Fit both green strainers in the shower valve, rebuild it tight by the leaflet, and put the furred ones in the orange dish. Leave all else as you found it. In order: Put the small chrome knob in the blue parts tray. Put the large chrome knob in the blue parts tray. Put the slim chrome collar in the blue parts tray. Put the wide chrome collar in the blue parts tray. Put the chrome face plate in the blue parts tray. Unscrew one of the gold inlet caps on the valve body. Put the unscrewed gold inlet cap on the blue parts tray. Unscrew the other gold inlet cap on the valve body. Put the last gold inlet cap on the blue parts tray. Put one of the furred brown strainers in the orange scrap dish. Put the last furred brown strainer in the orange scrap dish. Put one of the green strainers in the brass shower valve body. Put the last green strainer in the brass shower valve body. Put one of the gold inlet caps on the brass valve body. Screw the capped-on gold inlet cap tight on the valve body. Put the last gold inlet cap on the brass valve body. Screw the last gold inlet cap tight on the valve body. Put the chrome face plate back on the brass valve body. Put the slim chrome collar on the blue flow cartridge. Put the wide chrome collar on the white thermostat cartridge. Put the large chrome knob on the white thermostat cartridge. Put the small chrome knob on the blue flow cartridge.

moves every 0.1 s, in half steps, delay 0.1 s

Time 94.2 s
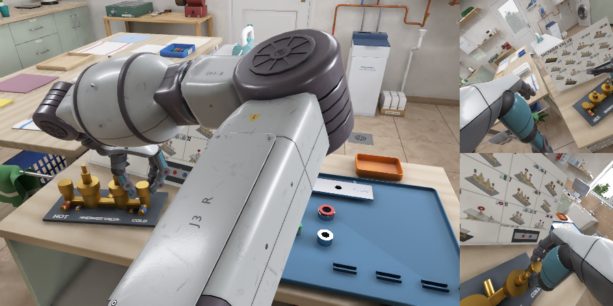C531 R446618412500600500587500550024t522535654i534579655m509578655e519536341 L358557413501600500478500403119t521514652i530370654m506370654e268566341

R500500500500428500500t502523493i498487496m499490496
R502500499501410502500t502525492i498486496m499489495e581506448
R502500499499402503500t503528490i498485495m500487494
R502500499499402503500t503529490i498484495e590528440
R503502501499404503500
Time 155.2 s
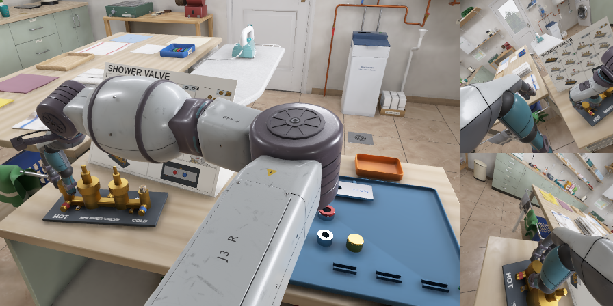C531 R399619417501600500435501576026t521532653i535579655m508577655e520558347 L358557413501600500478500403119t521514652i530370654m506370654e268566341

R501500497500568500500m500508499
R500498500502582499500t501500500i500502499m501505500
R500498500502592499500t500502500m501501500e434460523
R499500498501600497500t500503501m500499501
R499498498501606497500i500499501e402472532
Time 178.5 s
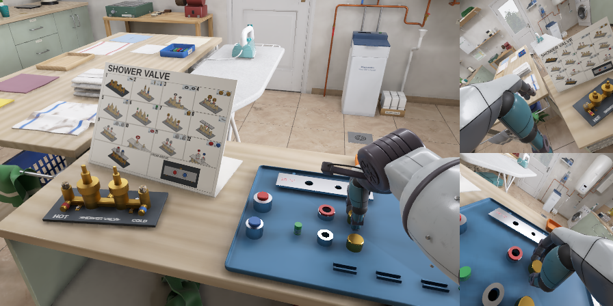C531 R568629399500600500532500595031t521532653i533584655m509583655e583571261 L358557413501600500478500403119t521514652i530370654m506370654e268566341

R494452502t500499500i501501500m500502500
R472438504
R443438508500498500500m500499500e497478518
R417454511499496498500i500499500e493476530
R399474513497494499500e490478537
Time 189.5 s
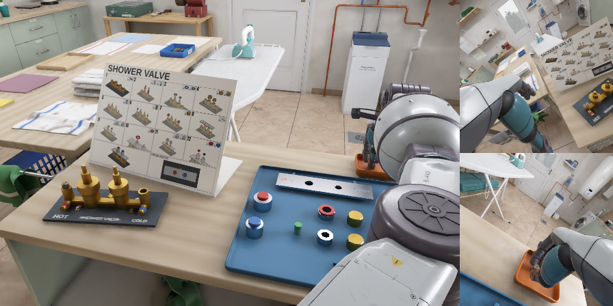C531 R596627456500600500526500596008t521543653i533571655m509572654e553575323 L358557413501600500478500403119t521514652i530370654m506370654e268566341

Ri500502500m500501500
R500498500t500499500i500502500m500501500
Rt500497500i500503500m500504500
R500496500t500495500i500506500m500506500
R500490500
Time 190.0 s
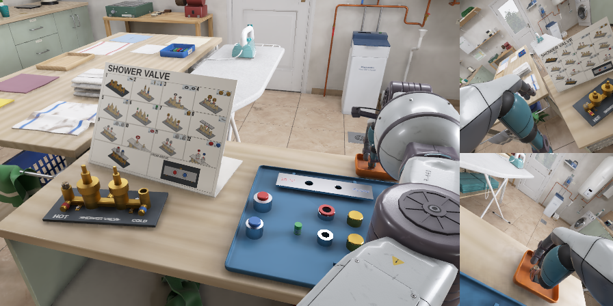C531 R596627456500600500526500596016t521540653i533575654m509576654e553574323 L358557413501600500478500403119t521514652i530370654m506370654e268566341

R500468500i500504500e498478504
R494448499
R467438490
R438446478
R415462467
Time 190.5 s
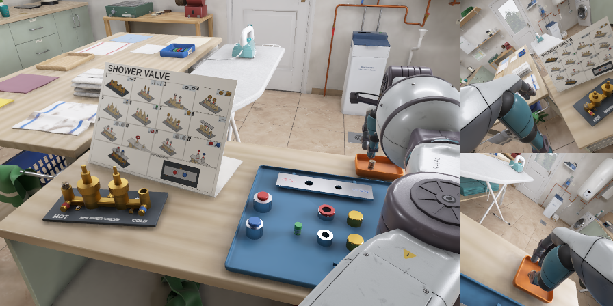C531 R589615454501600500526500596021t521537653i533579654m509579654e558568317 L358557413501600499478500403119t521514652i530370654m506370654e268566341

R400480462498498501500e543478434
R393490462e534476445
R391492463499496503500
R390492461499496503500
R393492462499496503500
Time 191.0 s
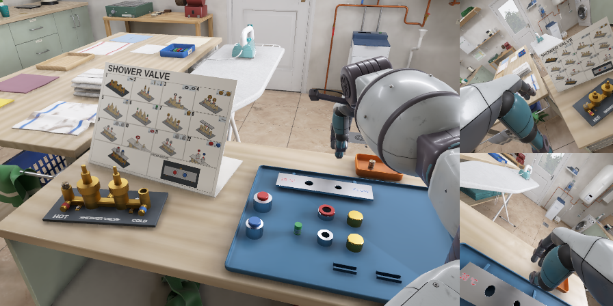C531 R562611443501600501524499597021t521537653i533579654m509579654e567563303 L358557413501600499478500403119t521514652i530370654m506370654e268566341

R391492463e510486479
R391492463497496502500e506484484
R390490461e502484489
R391492460498496501500e503492493
R391490463e499488498
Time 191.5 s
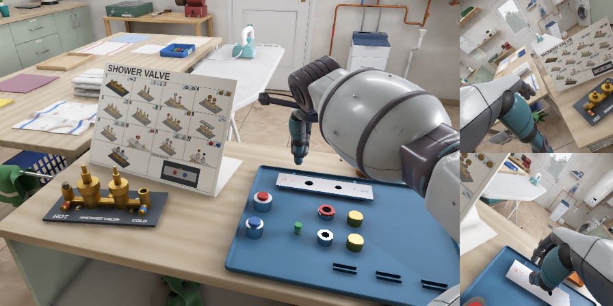C531 R534609433501600501522499598021t521537653i533579654m509579654e569560298 L358557413501600499478500403119t521514652i530370654m506370654e268566341

R391490463499496503500e497488502
R392490465e492484510
R391492467497496502500e489488516
R389488471498496501500e483482525
R388488477498496501500e477480534
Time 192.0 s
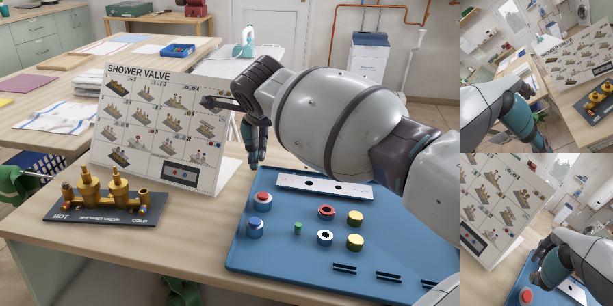C531 R506606423500600501519499598021t521537653i533579654m509579654e567556301 L358557413501600499478500403119t521514652i530370654m506370654e268566341

R387486482498496501500e469478544
R386486490498496501500e466482548
R387484494e457478556
R388482496500496500500e453474556
R386484497e448478560
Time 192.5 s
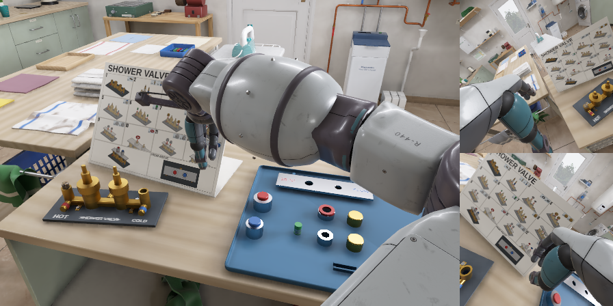C531 R476602420500600500516500599021t521537653i533579654m509579654e557550314 L358557413501600500478500403119t521514652i530370654m506370654e268566341

R386484497498496501500e447480558
R387484498e441478559
R386484497500496500500e437474557
R386488497e432478558
R386490497500496500500e429478555
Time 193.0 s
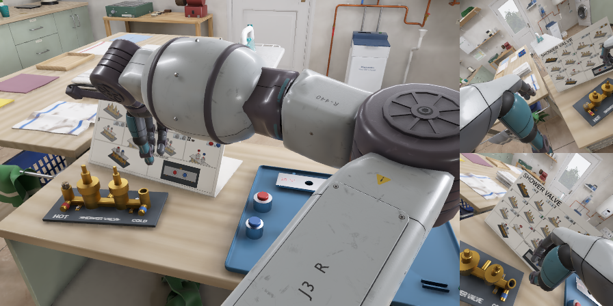C531 R447598419500600500513500599021t521537653i533579654m509579654e541544329 L358557413501600500478500403119t521514652i530370654m506370654e268566341

R386494497e426482555
R386498497500496500500e425488553
R386498497e417490553
R386500497500498500500e417490548
R391500496501496502500e420490542
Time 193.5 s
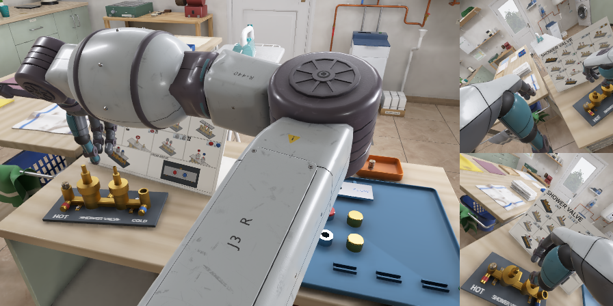C531 R417598417501600499511501599021t521537653i533579654m509579654e520541343 L358557413501600499478500403119t521514652i530370654m506370654e268566341

R401500497e424494537
R422500497e437496528
R445500500500498500500e453494519
R471500499e475496509
hold
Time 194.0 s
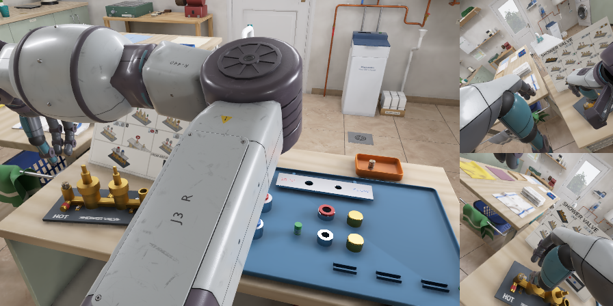C531 R398598417501600499509501600021t521537653i533579654m509579654e505539349 L358557413501600500478500403119t521514652i530370654m506370654e268566341

hold
hold
R501518497
R499538498
R499560498
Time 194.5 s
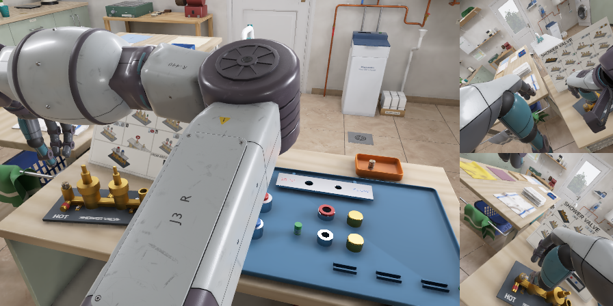C531 R398602416500600500508500600021t521537653i533579654m509579654e506541349 L358557413501600500478500403119t521514652i530370654m506370654e268566341

R501568497e501530509
R501568497e504528507
R501556497
R500540500
R500526500
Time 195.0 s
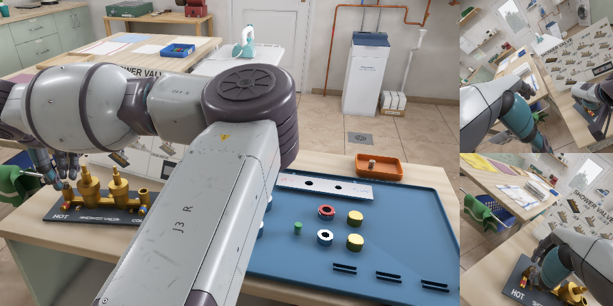C531 R399617416500600499509501600021t521537653i533579654m509579654e506548351 L358557413501600500478500403119t521514652i530370654m506370654e268566341

hold
R500504500
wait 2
Rt500503500i500497500m500497500
Rt500504500i500496500m500495500
Rt500504500i500496500
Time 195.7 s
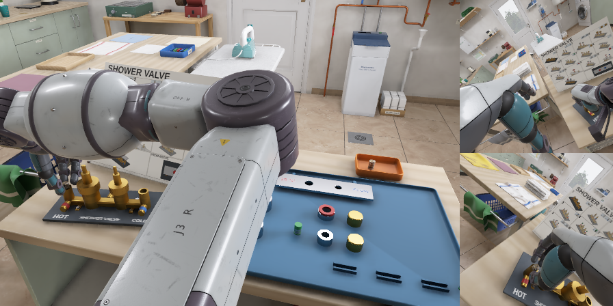C531 R399618416500600499509501600017t521539653i533577654m509577654e506549352 L358557413501600500478500403119t521514652i530370654m506370654e268566341

Rt500504500i500495500m500495500
Ri500496500m500495500
Rt500503500i500495500m501500500
Rt500503500i500495500m500501499
R499500498t501500500i500499500m500498499
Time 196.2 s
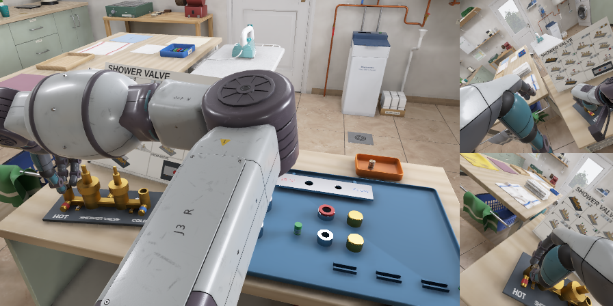C531 R399618416500600500509500600009t521543653i534571655m509574655e506549352 L358557413501600500478500403119t521514652i530370654m506370654e268566341

Rt501503499i500499499m500495499
Rm500495499
R499496498
R499488498t500503499i499498499
R499474498t500504499m500495498
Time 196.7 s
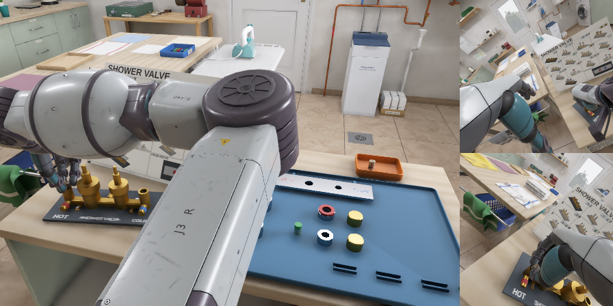C531 R399616416500600499509501600007t522544653i534571654m509572655e506549352 L358557413501600499478500403119t521514652i530370654m506370654e268566341

R497460499t500505499i499497499e497476495
R500462500t500503499i500499500m500498499e500474493
R500478500
hold
hold
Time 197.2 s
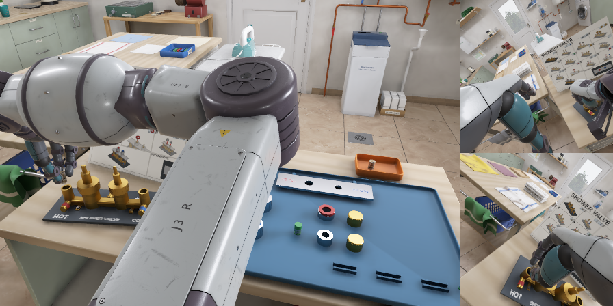C531 R398610416500600499508501600007t522544653i534571654m509572655e506545351 L358557413501600500478500403119t521514652i530370654m506370654e268566341

hold
R500476500
R502450499
R513428501500502500500
R532426501500504500500e519460478
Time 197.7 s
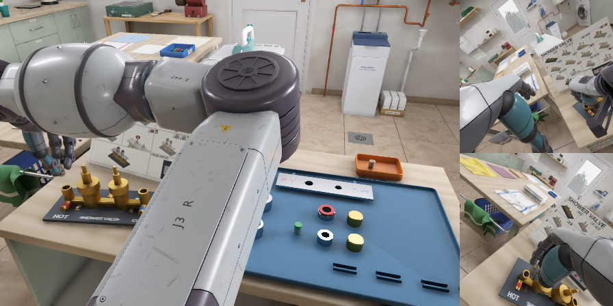C531 R399602416500600500509500600007t522544653i534571654m509572655e507542349 L358557413501600500478500403119t521514652i530370654m506370654e268566341

R563448502
R593480505500502500500
R610502505500502500500e586512459
R613502506500502500500e584506453
R609500504500502500500e579508452
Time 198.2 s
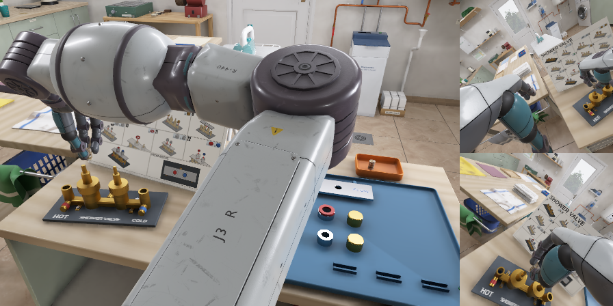C531 R425595417500600500511500599007t522544653i534571654m509572655e525540340 L359557413501600500478500403119t521514652i530370654m506370654e268566341

R608500502e576514451
R608504502499504498500t500504499e573518451
R609508504t500503499e568516450
R608514505e566522448
R608514505500502500500e562524448
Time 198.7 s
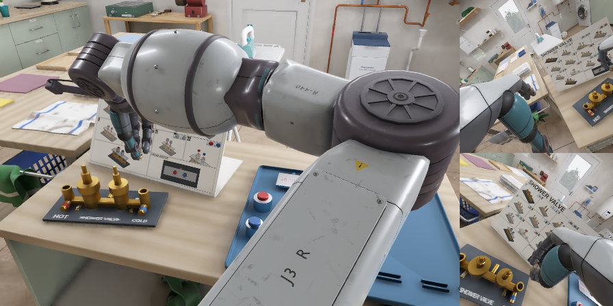C531 R451597419500600500513500599007t522544653i534571654m509572655e544544326 L358557413501600500478500403119t521514652i530370654m506370654e268566341

R608518505t500504499e559526448
R608518505500504500500t500503499e554520447
R608520505e551522446
R607518508e546524449
R606514513500502500500e539520454
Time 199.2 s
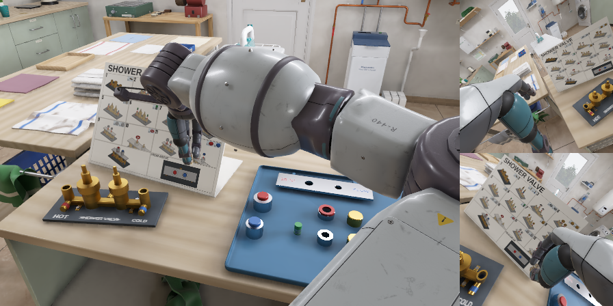C531 R479601421500600500515500599007t522544652i534571654m509572655e558551313 L358557413501600500478500403119t521514652i530370654m506370654e268566341

R607514515500504500500t500504499e534518457
R607512519t500505499i500498499
R605510523
R604510526500502500500m499497499
R604512526500504500500t500505499e515512479
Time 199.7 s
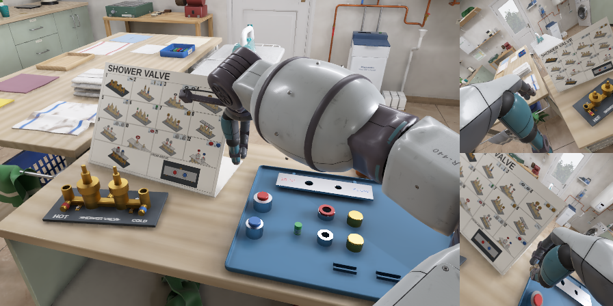C531 R509605427500600499518501598007t522544653i534570654m509572655e566556303 L358557413501600500478500403119t521514652i530370654m506370654e268566341

R605510527502504499500e513508480
R605508527m500497499e511508484
R604508526502502499500
R604508526502504499500
R605510527
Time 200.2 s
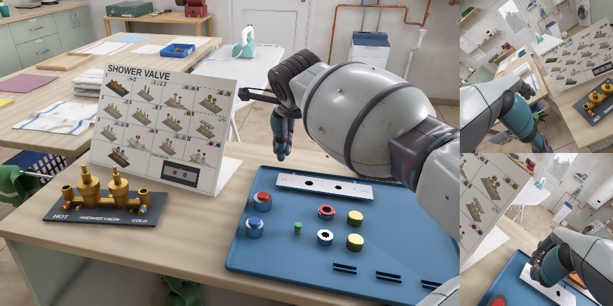C531 R534607434500600500520500598006t522545653i534570654m509572655e568559299 L358557413501600500478500403119t521514652i530370654m506370654e268566341

R605510527e503508501
R605510527500502500500
R604508526502504499500
R603508527502504499500
R604510526e490506521
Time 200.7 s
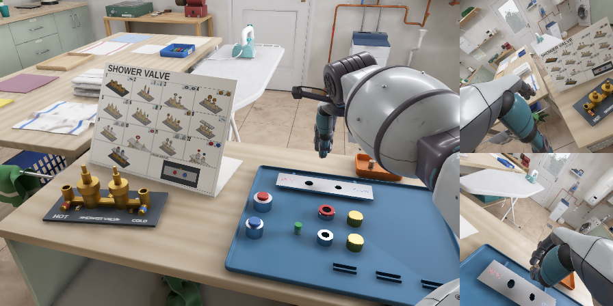C531 R562609441500600500522500598006t522545653i534570654m509572655e568563302 L358557413501600500478500403119t521514652i530370654m506370654e268566341

R604508529502502499500
R605508527501504497500
R603510527
R603508527501504497500
R597508526
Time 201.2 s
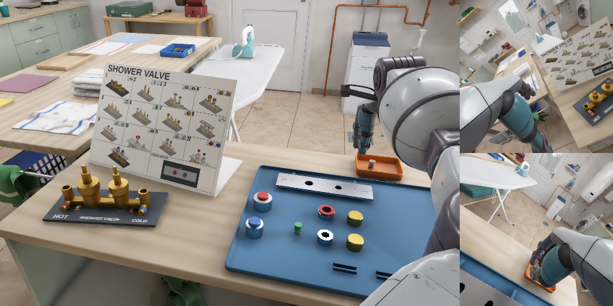C531 R591612450499600499525501597006t522545653i534570654m509572655e561566313 L358557413501600500478500403119t521514652i530370654m506370654e268566341

R587506525
R567506519501502497500
R545502514
R523500507
hold
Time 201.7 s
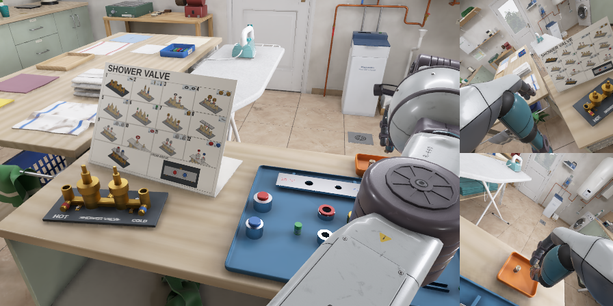C531 R604613453499600500525501597006t522545653i534570654m509572655e548568328 L358557413501600500478500403119t521514652i530370654m506370654e268566341

R501500502t499504499
Rt499503499
hold
hold
hold
